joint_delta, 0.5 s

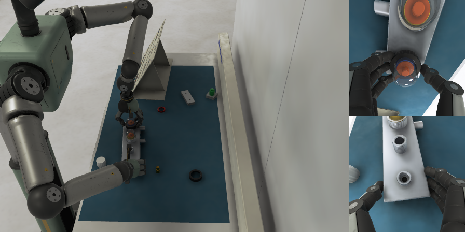R joints 40 61 -80 113 -37 3 122, 360 -104 932, -2 71 -70, 100 3 0, 78, tips 0 -51 145, 23 40 146, 0 44 147, -23 46 146. L joints 93 27 -129 128 -58 -19 -164, 329 144 960, -1 2 -100, -98 -20 0, 52, tips 0 33 144, 23 -32 146, 0 -37 147, -23 -25 145. Torso joints 906. Base. Camera 583 -1103 2095, -3 75 -66, 100 2 -1

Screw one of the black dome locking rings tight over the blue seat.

R503505504510495499508513t500493500i500510500m500508500r500508500 L501499501501501501497512t500508500i500492500m500493500r500488501 B500500500
